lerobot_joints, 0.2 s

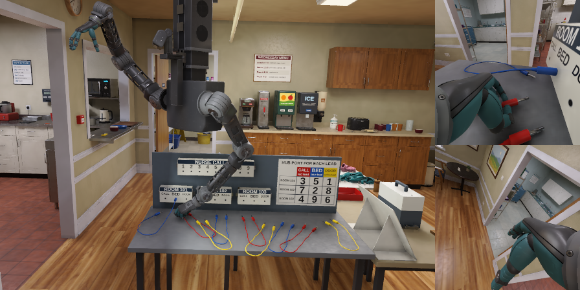R joints 152 44 -101 81 -73 99 -143, 470 -253 955, 0 0 -100, 100 0 0, 96, tips 15 -12 123, 21 106 124, 4 106 125, -13 107 122. L joints -45 1 -31 76 -12 8 24, 21 -66 7, -11 -49 -87, -97 23 -1, 2, tips 18 -36 105, 18 -60 107, 6 -44 63, -10 -42 56. Torso joints 628. Base. Camera 1171 1366 812, -70 -69 -19, -71 71 3
{"right_j1.pos": 151.6, "right_j2.pos": 43.7, "right_j3.pos": -101.4, "right_j4.pos": 80.9, "right_j5.pos": -73.5, "right_j6.pos": 98.6, "right_j7.pos": -143.3, "right_grip.pos": 100, "right_thumb_x.pos": 14.9, "right_thumb_y.pos": -12.0, "right_thumb_z.pos": 123.1, "right_index_x.pos": 21.1, "right_index_y.pos": 105.6, "right_index_z.pos": 124.2, "right_middle_x.pos": 3.9, "right_middle_y.pos": 106.3, "right_middle_z.pos": 125.3, "right_ring_x.pos": -12.5, "right_ring_y.pos": 106.7, "right_ring_z.pos": 121.6, "left_j1.pos": -45.5, "left_j2.pos": 0.5, "left_j3.pos": -30.7, "left_j4.pos": 75.5, "left_j5.pos": -11.6, "left_j6.pos": 7.7, "left_j7.pos": 23.8, "left_grip.pos": 2, "left_thumb_x.pos": 17.7, "left_thumb_y.pos": -35.5, "left_thumb_z.pos": 105.4, "left_index_x.pos": 18.4, "left_index_y.pos": -60.0, "left_index_z.pos": 107.3, "left_middle_x.pos": 6.3, "left_middle_y.pos": -44.2, "left_middle_z.pos": 63.3, "left_ring_x.pos": -9.9, "left_ring_y.pos": -41.9, "left_ring_z.pos": 56.4, "t1.pos": 628.1, "forward.pos": 0.0, "left.pos": 0.0, "turn_left.pos": 0.0}

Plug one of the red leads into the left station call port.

{"right_j1.pos": 151.6, "right_j2.pos": 43.7, "right_j3.pos": -101.4, "right_j4.pos": 81.0, "right_j5.pos": -73.5, "right_j6.pos": 98.6, "right_j7.pos": -143.3, "right_grip.pos": 100, "right_thumb_x.pos": 14.9, "right_thumb_y.pos": -12.0, "right_thumb_z.pos": 123.1, "right_index_x.pos": 21.1, "right_index_y.pos": 105.6, "right_index_z.pos": 124.2, "right_middle_x.pos": 3.9, "right_middle_y.pos": 106.3, "right_middle_z.pos": 125.3, "right_ring_x.pos": -12.6, "right_ring_y.pos": 106.7, "right_ring_z.pos": 121.6, "left_j1.pos": -50.5, "left_j2.pos": 2.7, "left_j3.pos": -31.0, "left_j4.pos": 83.1, "left_j5.pos": -11.8, "left_j6.pos": 5.4, "left_j7.pos": 23.4, "left_grip.pos": 0, "left_thumb_x.pos": 17.7, "left_thumb_y.pos": -44.6, "left_thumb_z.pos": 101.3, "left_index_x.pos": 20.2, "left_index_y.pos": -50.6, "left_index_z.pos": 102.3, "left_middle_x.pos": 6.3, "left_middle_y.pos": -44.1, "left_middle_z.pos": 63.3, "left_ring_x.pos": -9.8, "left_ring_y.pos": -41.8, "left_ring_z.pos": 56.4, "t1.pos": 628.1, "forward.pos": 0.0, "left.pos": -0.1, "turn_left.pos": 0.0}
